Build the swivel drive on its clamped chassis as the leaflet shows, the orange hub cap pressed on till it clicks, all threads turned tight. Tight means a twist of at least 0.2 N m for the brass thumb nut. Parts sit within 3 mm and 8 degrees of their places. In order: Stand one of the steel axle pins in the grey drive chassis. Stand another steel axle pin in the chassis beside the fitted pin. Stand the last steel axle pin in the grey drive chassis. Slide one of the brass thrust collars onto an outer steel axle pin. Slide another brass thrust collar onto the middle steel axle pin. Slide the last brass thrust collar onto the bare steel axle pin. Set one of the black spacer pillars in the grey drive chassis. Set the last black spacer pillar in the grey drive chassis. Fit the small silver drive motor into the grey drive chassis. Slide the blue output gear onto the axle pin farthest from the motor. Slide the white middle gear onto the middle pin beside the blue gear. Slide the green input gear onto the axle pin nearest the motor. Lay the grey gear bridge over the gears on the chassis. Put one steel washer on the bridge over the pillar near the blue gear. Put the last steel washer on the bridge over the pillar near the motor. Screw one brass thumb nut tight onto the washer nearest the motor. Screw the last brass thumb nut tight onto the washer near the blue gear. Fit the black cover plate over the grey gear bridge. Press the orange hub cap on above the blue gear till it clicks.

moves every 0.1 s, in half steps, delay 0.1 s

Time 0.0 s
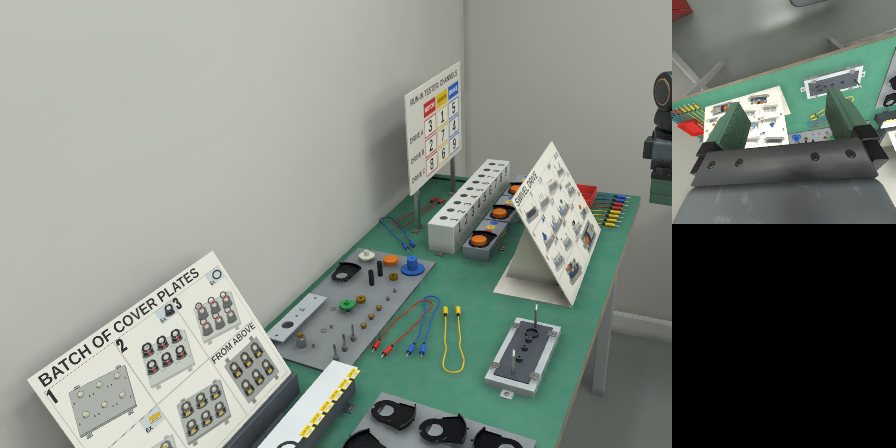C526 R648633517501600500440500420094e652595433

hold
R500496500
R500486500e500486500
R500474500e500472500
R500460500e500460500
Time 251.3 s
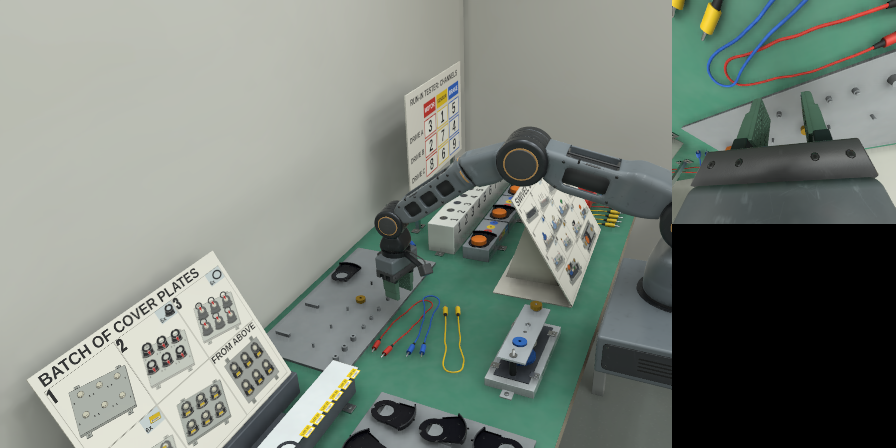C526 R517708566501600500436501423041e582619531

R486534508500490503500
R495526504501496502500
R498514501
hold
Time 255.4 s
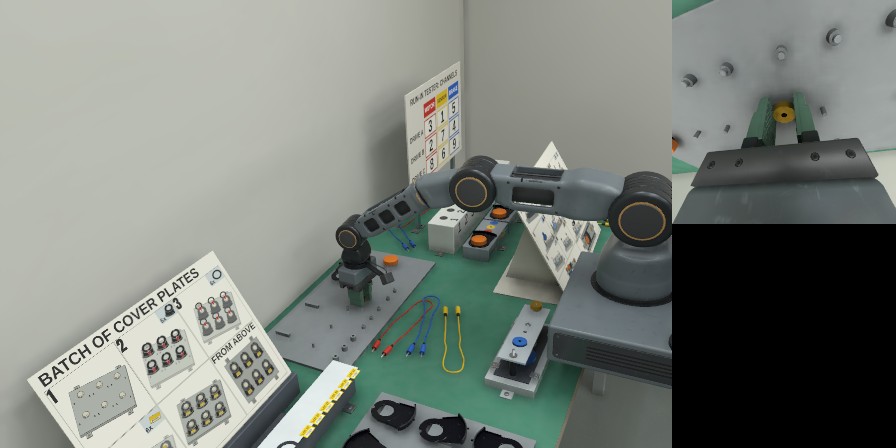C526 R496718578501600500442501418025e562629543

R508452491500492500500
R517446480500484500500
R529452465500474500500
R539468453499466498500
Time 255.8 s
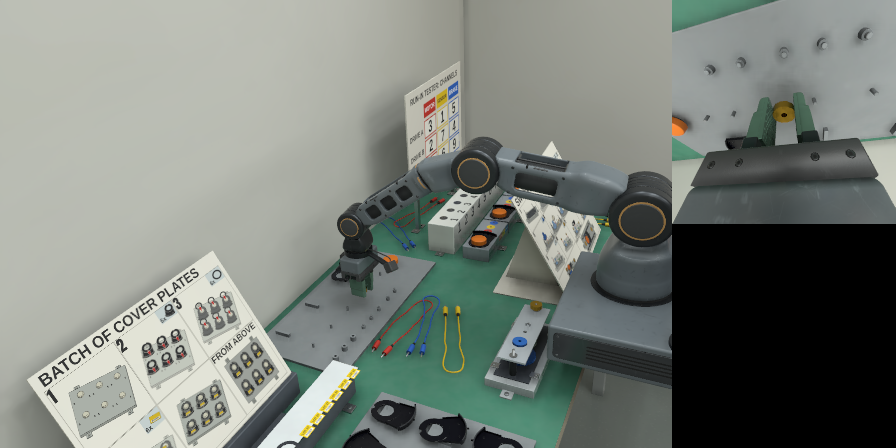C526 R499708574500600501452501412025e564615541

R549480443500464497500
R553482435502464499500
R560482427500464500500
R566482425499464498500
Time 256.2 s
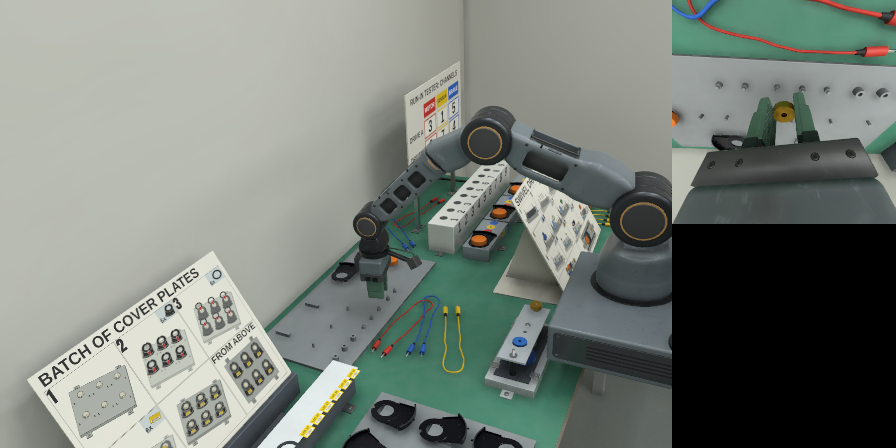C526 R510704560500600501477501403025e568598534

R568482421499464498500
R567482419499466498500
R568482418499466498500
R568480421499466498500
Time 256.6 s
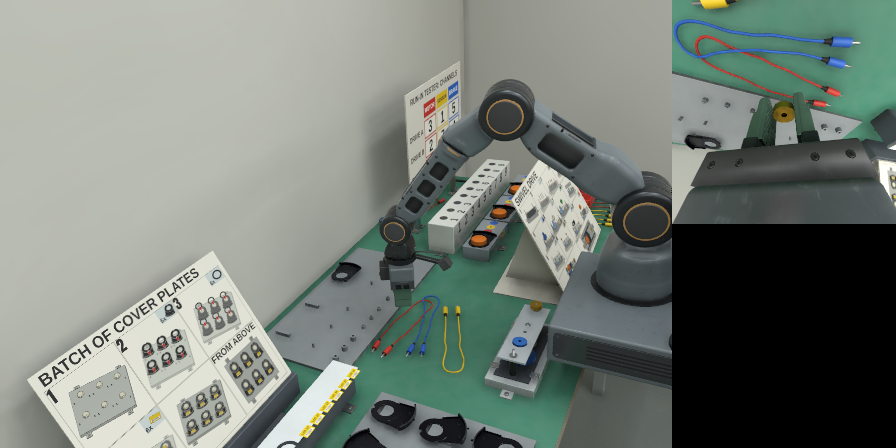C526 R524700543500600501503501400025e575585525

R568480421500466500500
R568480418500466500500
R567482419499466498500
R566482422499466498500
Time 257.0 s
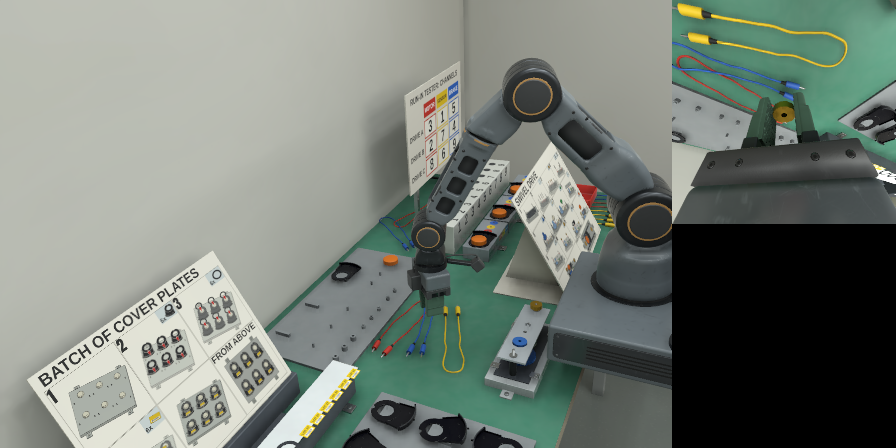C526 R538696526500600501528501404025e583575516

R563482424499464498500
R560484430500464500500
R553486435500464500500
R546488445499466498500
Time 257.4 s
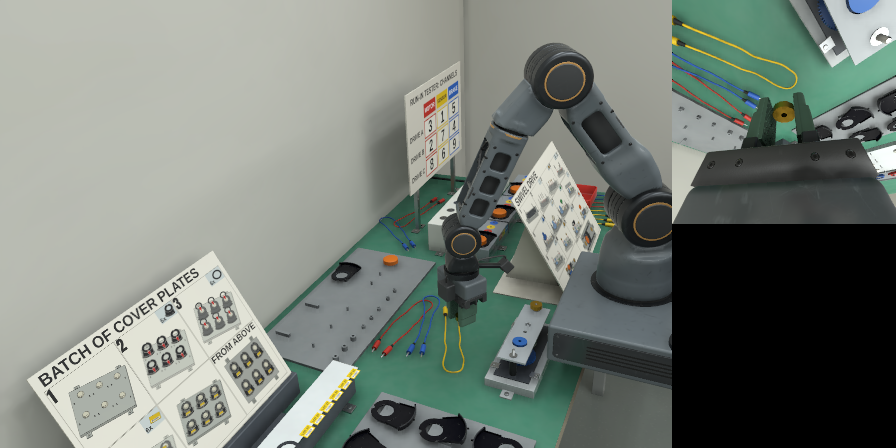C526 R551692510500600501552501415025e591568508

R536496455499468498500
R529506465499472498500
R515514481500482500500
R505518494500486500500
